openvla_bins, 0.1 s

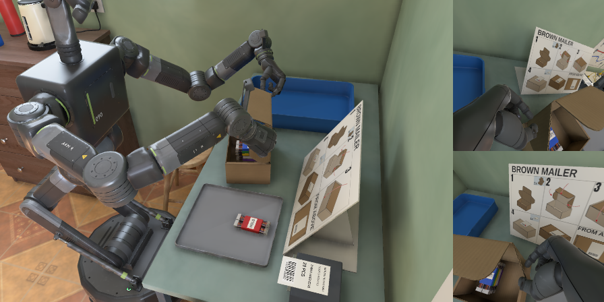R 89 -31 1024, -14 16 98, 95 31 8, 9, tips 15 30 124, 16 64 125, 6 43 75, -10 40 66, -21 39 59. L 146 -201 1242, -39 90 -21, -92 -36 14, 2, tips 16 -34 123, 16 -58 124, 6 -43 74, -10 -40 65, -21 -39 59. Base. Camera 1617, -5 -77 -63

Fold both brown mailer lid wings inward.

128 128 128 128 128 128 25 128 128 128 128 128 128 128 128 128 128 128 128 128 128 128 132 133 119 124 123 139 0 128 120 126 129 135 126 128 129 126 129 128 127 129 128 127 128 128 128
